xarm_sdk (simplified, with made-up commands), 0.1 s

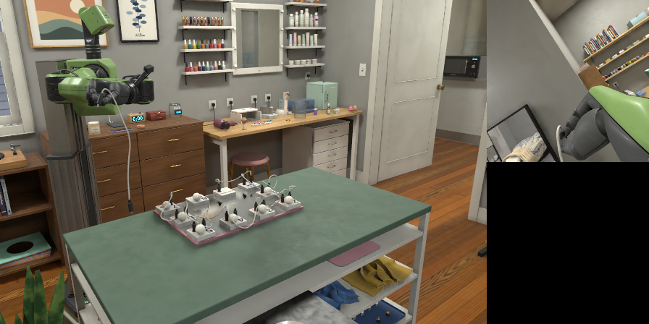R 309 -809 1291, 14 -96 -23, -91 -22 34, 1, tips 15 35 124, 16 57 126, 7 45 66, -10 41 59. Base. Camera 618 -1788 1415, 4 96 -29, 100 -5 -2
arm.set_servo_cartesian([308.7, -809.3, 1291.3, 123.3, -65.8, -22.5])
arm.set_gripper_position(6)
arm.move_thumb(14.7, 35.3, 124.3)
arm.move_index(16.0, 57.3, 126.5)
arm.move_middle(6.8, 44.6, 65.8)
arm.move_ring(-10.2, 41.5, 58.5)
base.move(0.0, 0.0, 0.0)

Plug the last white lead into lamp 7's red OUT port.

arm.set_servo_cartesian([309.0, -809.3, 1291.2, 123.4, -65.7, -22.6])
arm.set_gripper_position(0)
arm.move_thumb(15.7, 42.8, 122.3)
arm.move_index(17.3, 48.8, 123.4)
arm.move_ring(-10.3, 41.5, 58.6)
